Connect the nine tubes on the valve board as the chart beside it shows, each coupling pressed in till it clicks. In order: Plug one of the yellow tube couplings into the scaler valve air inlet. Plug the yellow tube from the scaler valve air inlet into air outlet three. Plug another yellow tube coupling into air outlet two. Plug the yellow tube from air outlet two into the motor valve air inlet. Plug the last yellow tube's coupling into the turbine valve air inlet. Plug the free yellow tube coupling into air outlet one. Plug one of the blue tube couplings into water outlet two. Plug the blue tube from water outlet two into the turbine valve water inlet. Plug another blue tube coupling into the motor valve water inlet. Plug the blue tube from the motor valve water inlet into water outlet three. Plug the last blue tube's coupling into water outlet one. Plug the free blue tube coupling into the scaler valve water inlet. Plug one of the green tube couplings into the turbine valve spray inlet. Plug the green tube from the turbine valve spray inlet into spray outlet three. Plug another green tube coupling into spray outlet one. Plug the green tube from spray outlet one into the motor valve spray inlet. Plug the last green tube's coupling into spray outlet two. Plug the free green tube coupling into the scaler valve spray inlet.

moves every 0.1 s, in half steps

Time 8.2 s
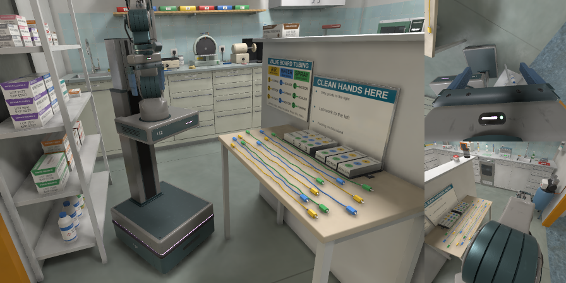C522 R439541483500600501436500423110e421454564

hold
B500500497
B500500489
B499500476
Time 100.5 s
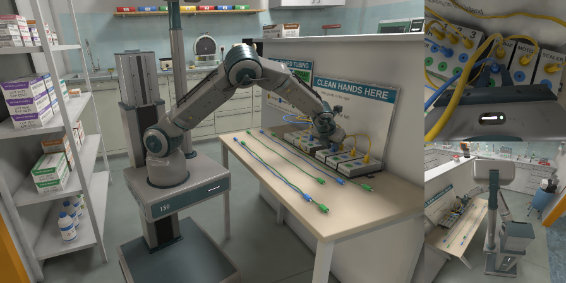C522 R617609493546578543567502426024e519517439

R492492496
R482472486
R469450471496498501500
R457436459494496502500
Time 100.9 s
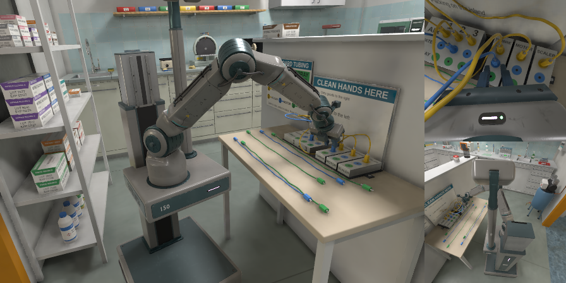C522 R612602489545579542567501426024e515513438

R448432454490492507500
R439438445484486512500
R435450446478480517500
R435470446471474521500
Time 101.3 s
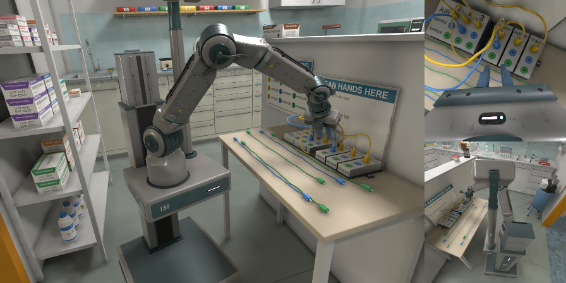C522 R599590477533587536575498434024e502503438

R437488449467470522500
R441498454462468523500
R443504457459468523500
R447506459458468521500
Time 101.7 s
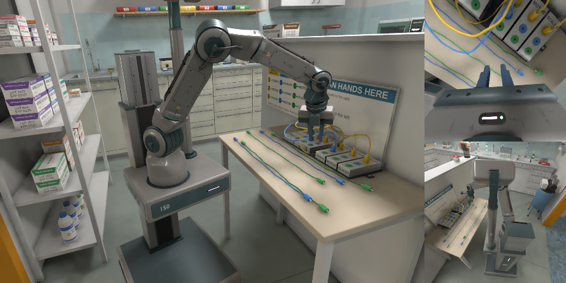C522 R587589468513598516589496454024e499499442

R449506458457468519500
R452506459457468519500
R464510462456468518500
R483516468456468515500
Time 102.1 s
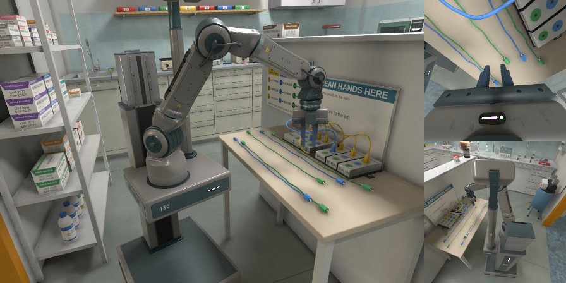C522 R578591459500599487597497477024e499498448

R508524477456468511500
R531532482454470505500
R549538489454468502500
R558542492454468499500
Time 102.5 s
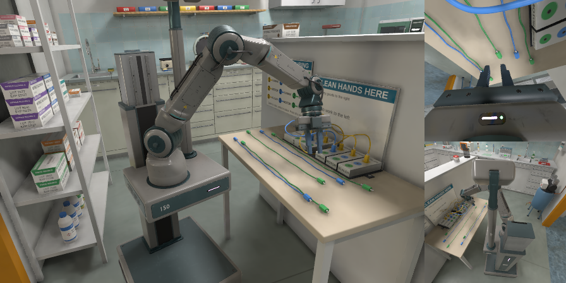C522 R584596456502591460600497498024e508503455

R563542491453468497500
R561542495455468496500
R554540495460470497500
R542536496465476496500
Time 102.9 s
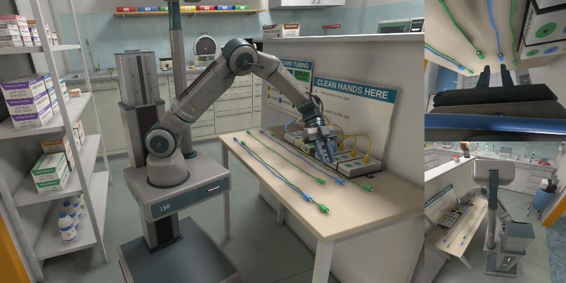C522 R596605455515575435598498521024e519512463

R529530499472482496500
R516524501483488498500
R506514498492492499500
R502506499
